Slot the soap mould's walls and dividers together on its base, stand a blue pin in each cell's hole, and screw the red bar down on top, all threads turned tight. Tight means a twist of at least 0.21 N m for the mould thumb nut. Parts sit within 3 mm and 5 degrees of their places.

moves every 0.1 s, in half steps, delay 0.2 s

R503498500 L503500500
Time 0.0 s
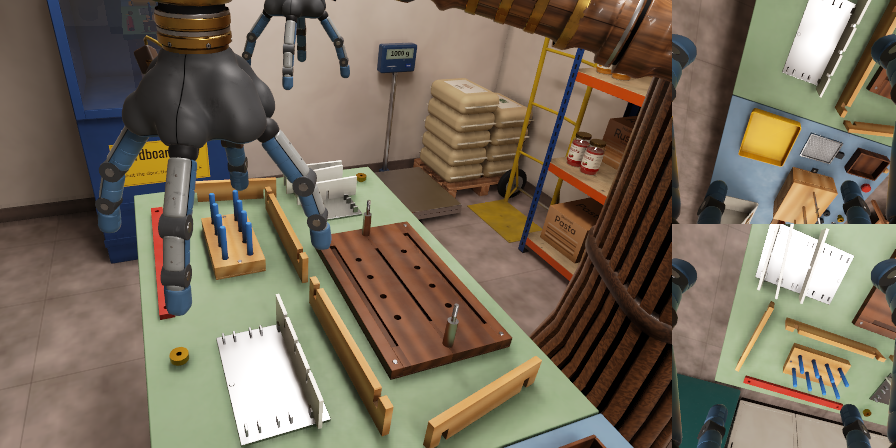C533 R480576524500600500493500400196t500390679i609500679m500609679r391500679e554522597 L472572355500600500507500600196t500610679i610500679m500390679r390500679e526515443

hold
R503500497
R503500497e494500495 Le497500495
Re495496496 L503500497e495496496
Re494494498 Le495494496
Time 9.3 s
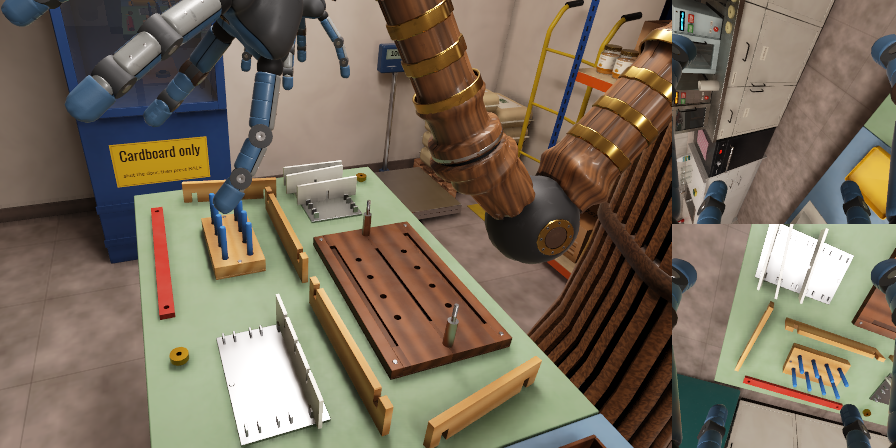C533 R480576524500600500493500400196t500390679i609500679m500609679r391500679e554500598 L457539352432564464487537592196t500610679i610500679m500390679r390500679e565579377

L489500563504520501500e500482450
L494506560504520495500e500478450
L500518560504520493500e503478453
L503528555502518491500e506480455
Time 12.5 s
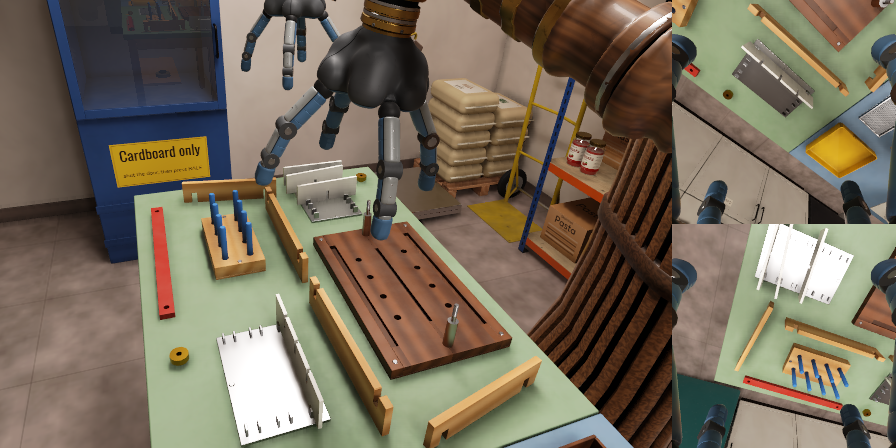C533 R480576524500600500493500400196t500390679i609500679m500609679r391500679e554500598 L509573388486599500595513528196t500610679i610500679m500390679r390500679e582528308

L534498494499504489500e502482491
L531498494501504490500e502486494
L527496496501504493500e504490495
L521496497500502494500e501490496
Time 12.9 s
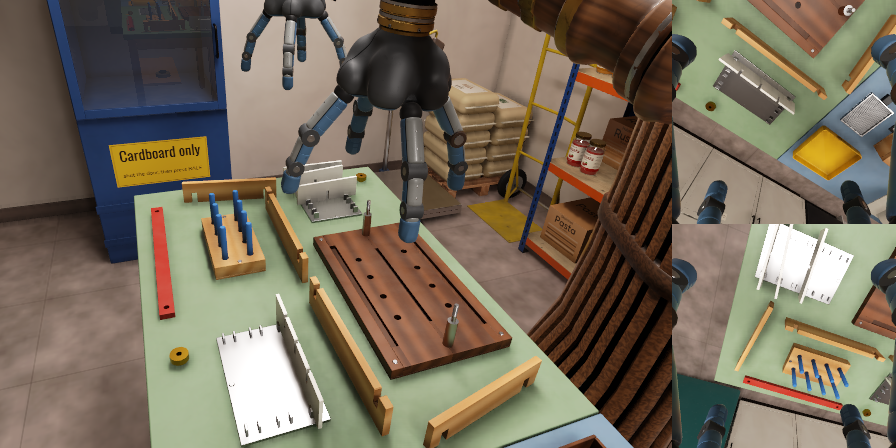C533 R480576524500600500493500400196t500390679i609500679m500609679r391500679e554500598 L517573386494600500597506524196t500610679i610500679m500390679r390500679e584524306

L518498497500502494500e497490497
L514498499e494490500
L510498501500502497500
hold
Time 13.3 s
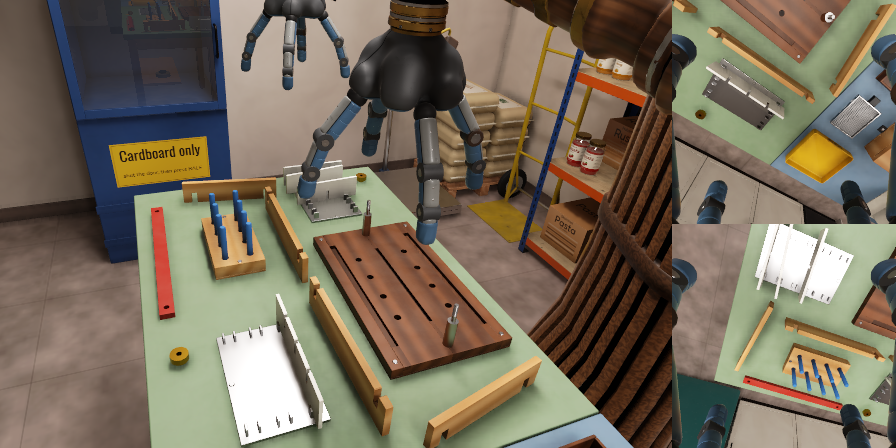C533 R480576524500600500493500400196t500390679i609500679m500609679r391500679e554500598 L522573385499600500598501522196t500610679i610500679m500390679r390500679e585521304

hold
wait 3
L505496504
hold
L504498501
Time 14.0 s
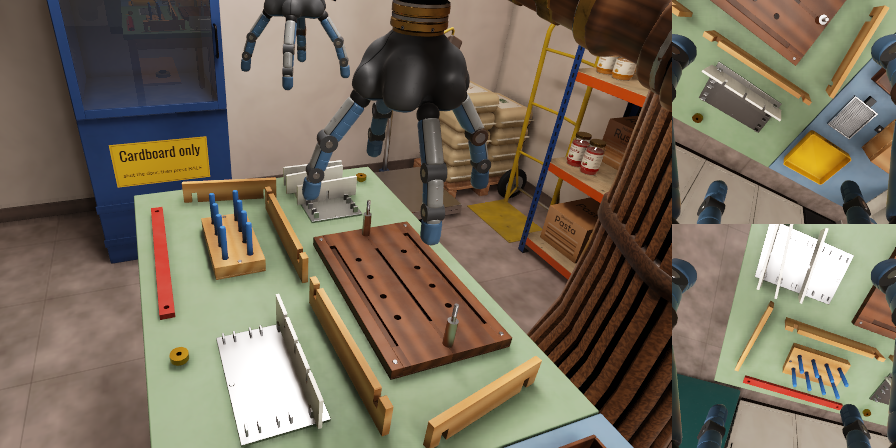C533 R480576524500600500493500400196t500390679i609500679m500609679r391500679e554500598 L522573385500600500598500521196t500610679i610500679m500390679r390500679e586521304

hold
hold
hold
Li507500497r493500497
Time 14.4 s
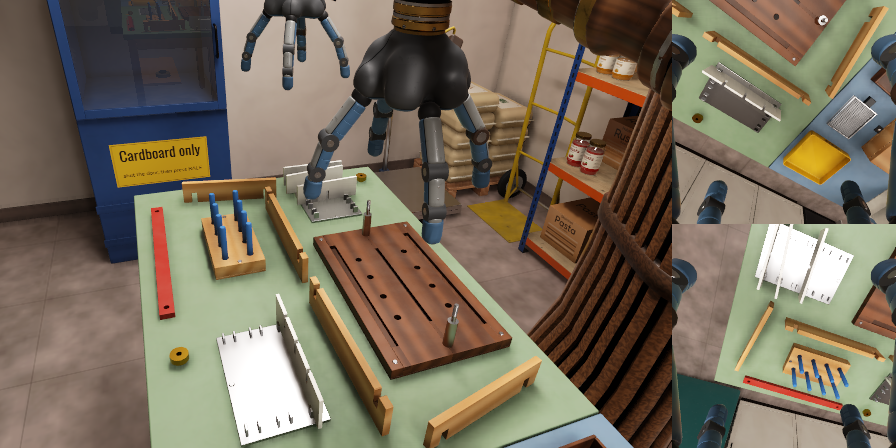C533 R480576524500600500493500400196t500390679i609500679m500609679r391500679e554500598 L523573385500600500598500521196t500610679i610500679m500390679r390500679e586520304

Li520500491r481500491
Li526500487r474500487
Li523500487r477500487
Li516500489r484500489
Li510500492r488500490
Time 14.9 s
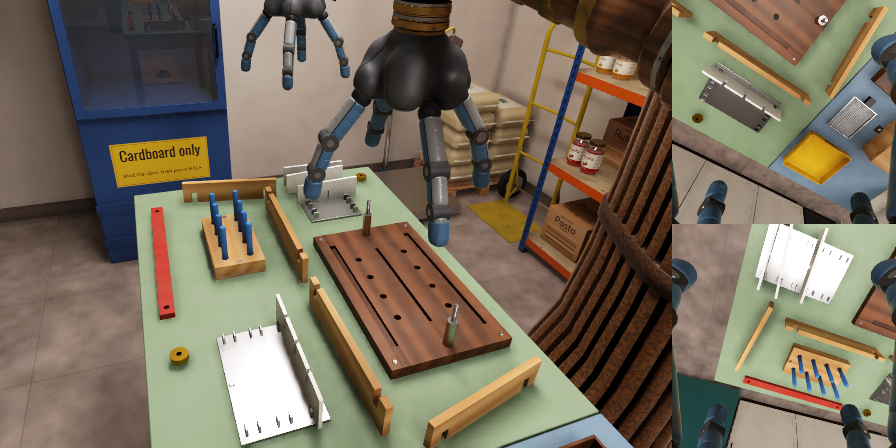C533 R480576524500600500493500400196t500390679i609500679m500609679r391500679e554500598 L523573385500600500598500521196t500610679i631500669m500390679r369500669e586520304

Li506500494r492500493
Li504500496
Ri501500500r499500500 Li503500497
Ri507500497r493500497
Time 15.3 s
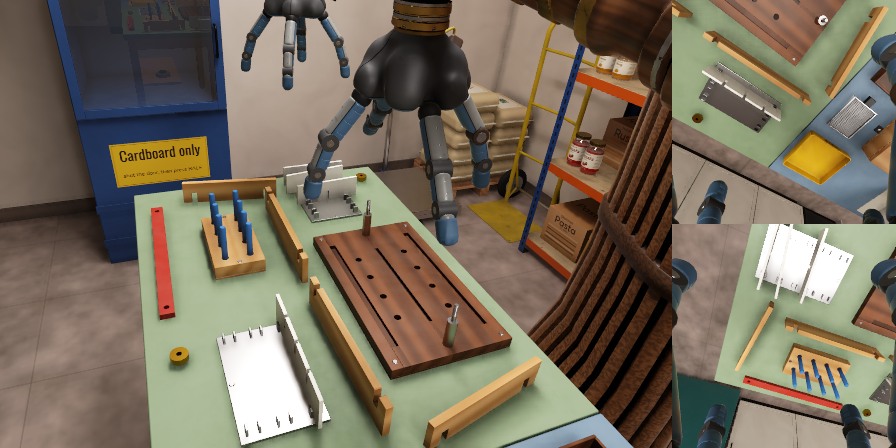C533 R480576524500600500493500400196t500390679i609500679m500609679r391500679e554500598 L523573385500600500598500521196t500610679i643500661m500390679r355500658e586520304

Ri517500492r483500492
Ri526500486r474500486 Li505500496
Ri529500482r471500482
hold
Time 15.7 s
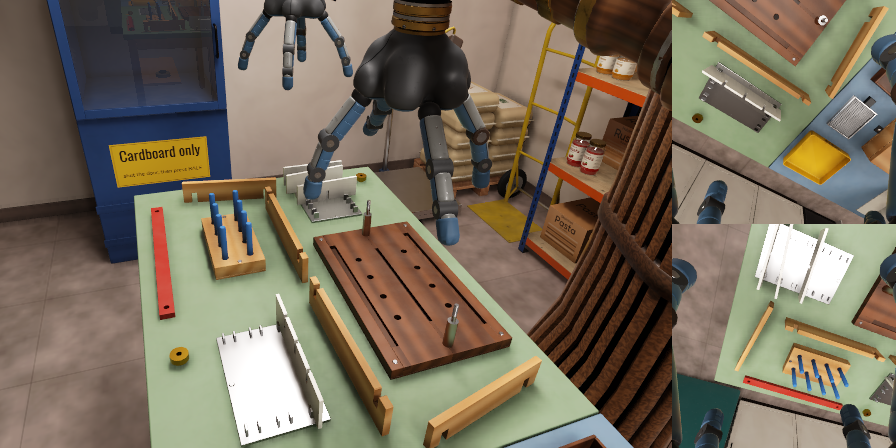C533 R480576524500600500493500400196t500390679i620500675m500609679r380500675e554500598 L523573385500600500598500521196t500610679i642500661m500390679r354500657e586520304

Ri511500491r489500491 Li501500499
hold
Ri502500498r498500498
Rt500503500m500497500 Lt500496500m500503500
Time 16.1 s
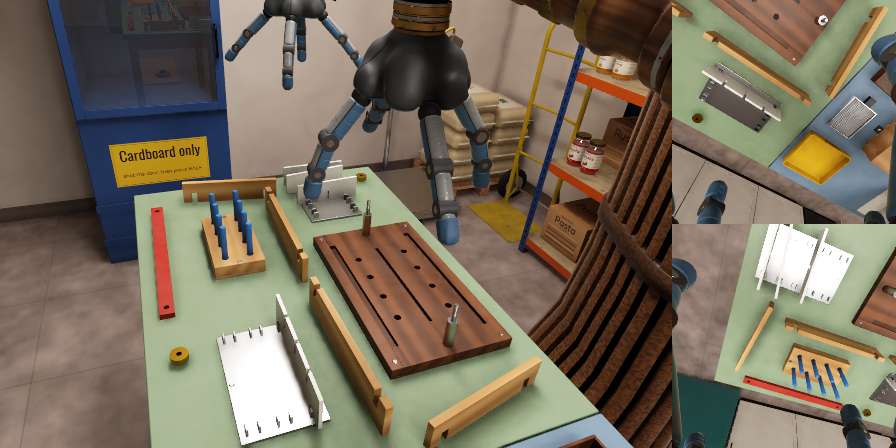C533 R480576524500600500493500400196t500390679i644500659m500609679r356500659e554500598 L523573385500600500598500521196t500610679i646500657m500390679r354500657e586520304

Rt500509500m500491500 L503496503t500491500m500509500e493486499
R503496503t500512500m500488500 Lt500488500m500512500e491476498
Rt500511500m500489500 L502496501t500490500m500511500
Rt500507500m500489500 Lt500493500m500511500
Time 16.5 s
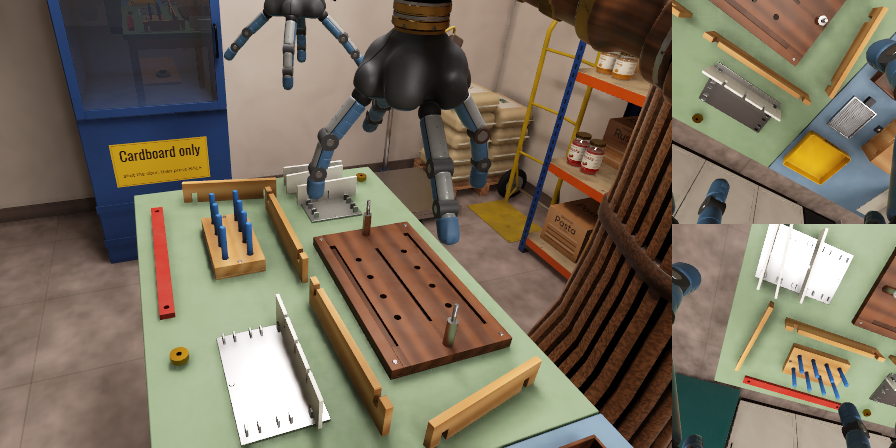C533 R480576524500600500493500400187t500397679i646500657m500603679r354500657e554500598 L523572385500600500598500521187t500603679i646500657m500397679r354500657e585519304

R503498500t500505500m500489500 Lt500495500m500511500
Rt500505500m500489500 Lt500495500m500511500
Rt500506500m500489500 Lt500494500m500511500
Rt500507500m500489500 Lt500493500m500511500
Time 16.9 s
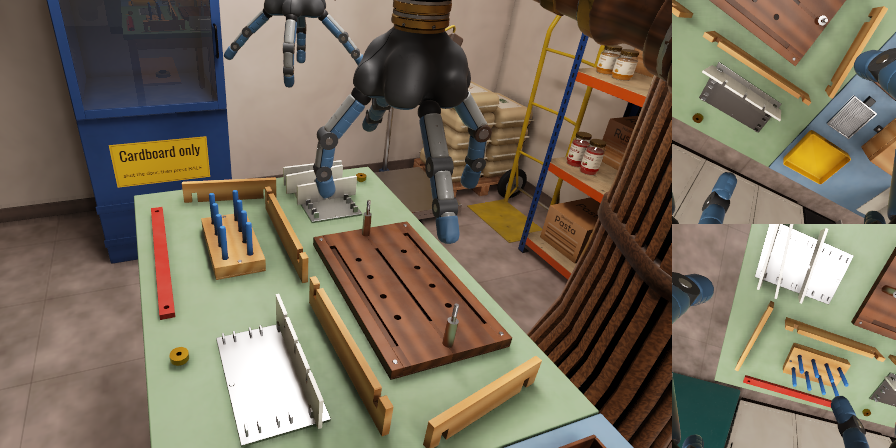C533 R480576524500600500493500400163t500407679i646500657m500589679r354500657e554500598 L523572385500600500598500521163t500593679i646500657m500411679r354500657e585517303

R503498503t500508500m500489500 Lt500492500m500511500
R505496504t500508500m500489500 Lt500492500m500511500
Rt500508500m500489500 Lt500492500m500512500
R504498501t500508500m500488500 Lt500492500m500512500
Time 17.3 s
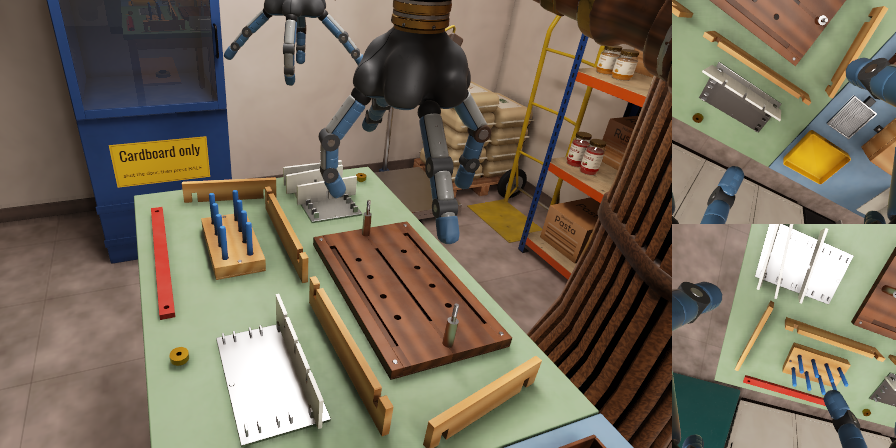C533 R480576524500600500493500400141t500416679i646500657m500576679r354500657e554500598 L523572385500600500598500521141t500584679i646500657m500424679r354500657e585517303

Rt500508500m500488500 Lt500492500m500512500
Rt500508500m500488500 Lt500492500m500512500
Rt500509500m500488500 Lt500492500m500512500
Rt500511500m500487500 Lt500489500m500512500
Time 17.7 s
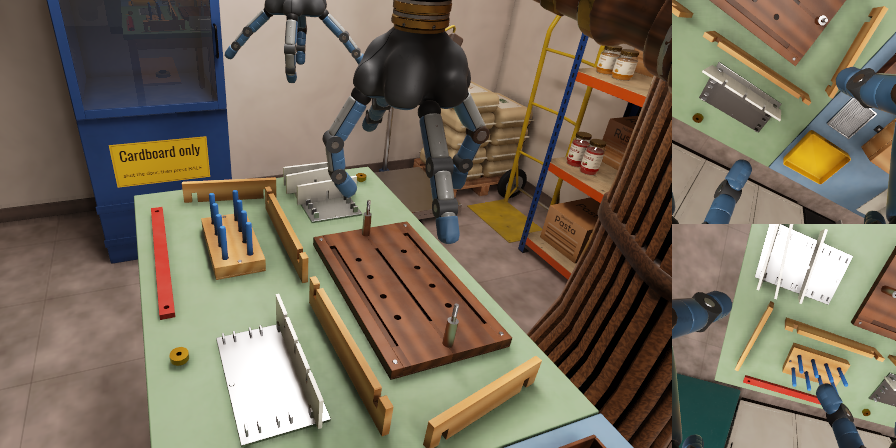C533 R481576524500600500493500400117t500426679i646500657m500562679r354500657e554500599 L523572385500600500598500521117t500574679i646500657m500437679r354500657e585517303

Rt500512500m500487500 Lt500488500m500513500
Rt500512500m500487500 Lt500488500m500513500
R506500505t500513500m500487500 L502498504t500487500m500513500 B500499502
R509500508500502500500t500513500m500487500 Lt500487500m500513500 B501498504
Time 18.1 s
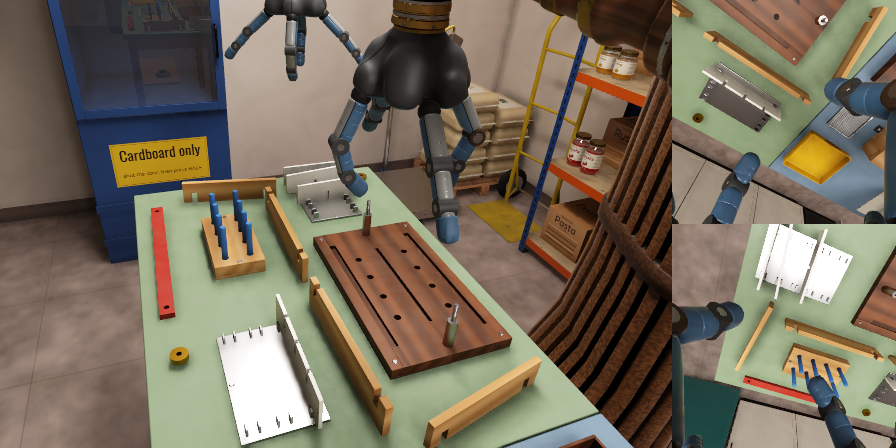C533 R481576524500600500493500400089t500439679i646500657m500548679r354500657e554500599 L523572385500600500598500521090t500561679i646500657m500452679r354500657e585517303

R511498509t500513499m500487499 L500498506500502500500t500487500m500513500 B502497506
R513498513500504500500t500513499m500486499 L498498509500504500500t500487500m500513500 B503496507
R516498516500504500500t500513500m500494500 L497498510500504500500t500487499m500507499 B503495509
R519500518500504500500t500511500m500495500 L495498512500504500500t500487499m500506499 B503494511
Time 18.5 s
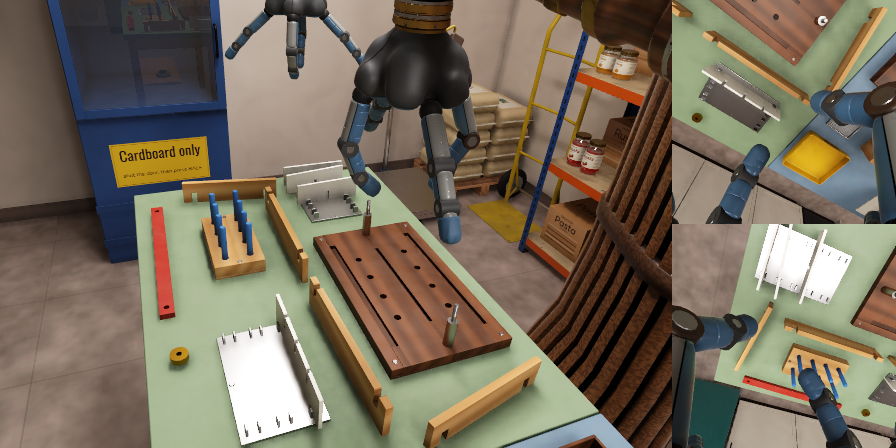C533 R481576524500600500493500400058t500455679i646500657m500533679r354500657e553500599 L523572385500600500598500521059t500545679i646500657m500467680r354500657e586517304

R523500519500506500500t500511500m500497500 L495498512499506502500t500487500 B504494513
R525498523500506500500t500502499m500495498 L497498513499506502500t500498499m500504498 B505493515
R525498523500506500500t500510495i496500504m500481491r504500503 L496498515500506500500t500491495i496500503m500519491r504500504 B505492517
R526500525500508500500t500503500i501500500m500499500r499500500 L493500515500508500500t500497500i499500500m500501500r500500501 B505491518
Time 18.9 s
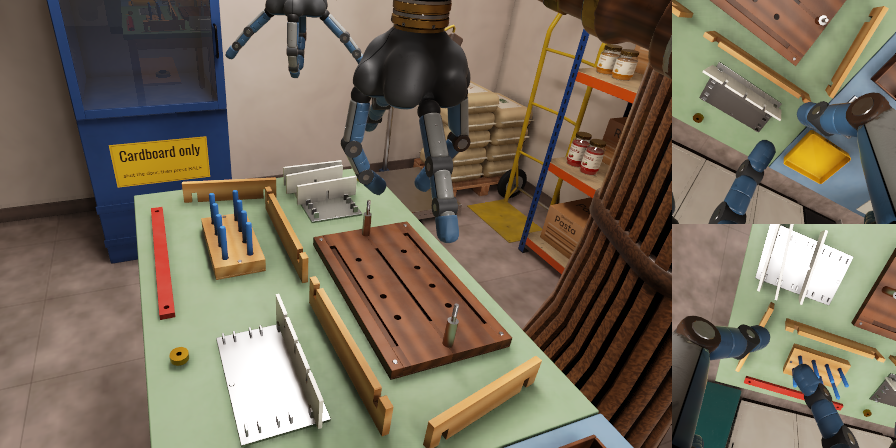C533 R481576524500600500493500400037t500470679i646500657m500526679r354500657e551501602 L523572386500600500598500521036t500529679i646500657m500474679r354500657e587517305

R529500527500508500500t500502501m500504502r499500500 L492498516500508500500t500492498i498500501m500508497r502500502 B506490519
R532498530500508500500t500499503i501500499 L493498518500508500500t500485493i495500504m500517489r503500503 B507490520
R532498530498508499500t500501500m500501500e525496526 L492498519500508500500t500501502i502500498m500494503r499500499 B507489521
R532500530498508499500t500510495i498500502m500484492r504500503 L490500518500508500500t500500501i501500500m500499501r499500499 B507489522
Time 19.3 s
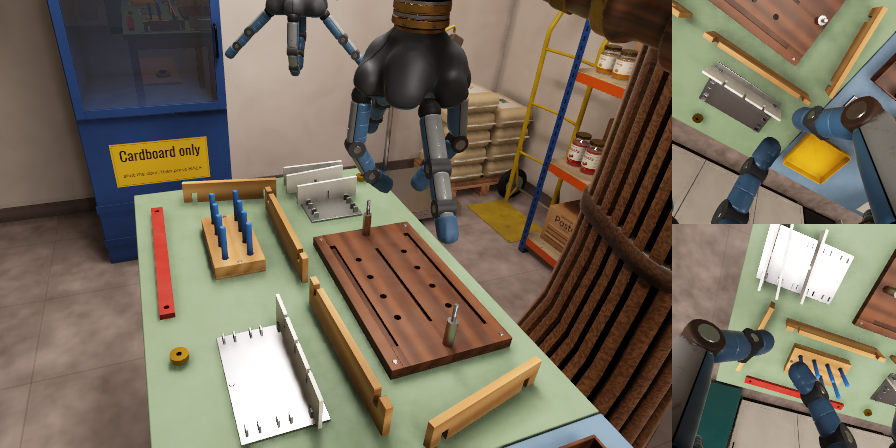C533 R481576524499600500493500400030t500473678i646500658m500522678r353500657e547501606 L523572386500600500598500521021t500523676i643500659m500483675r356500660e590517307

R535498530501508498500t500501500i502500498m500499500r500500499 L492498519500510500500t500509506i505500497m500483509r497500497e474494509 B507489523
R537498531501510498500t500506497i500500499m500492496r501500500 L492498519502510501500r498500498e477492509 B507489523
R538498532500510500500t500496503i503500497m500510504 L490498518502508501500 B507488523
R537500534500508500500i505500496m500508503r497500498 L490498518500508500500 B508488524
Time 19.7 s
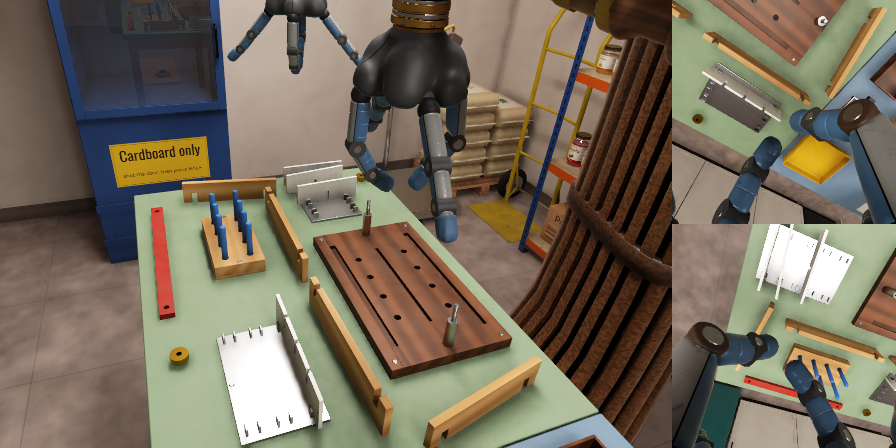C533 R481575524500600500493500400019t500478677i643500660m500516675r360500663e540500611 L523572386501600500598499521023t500523678i646500658m500481677r356500659e593516310

R536498532500508500500i505500496 L490498521499510502500i501500499 B508488524
R534500531500510497500t500499501i504500496r495500496 L490500521499510502500 B507488524
R536500532500510497500m500501501r495500495 L490500518500510500500 B507488523
R537498531500508500500i501500499 L490498518500508500500 B507489523
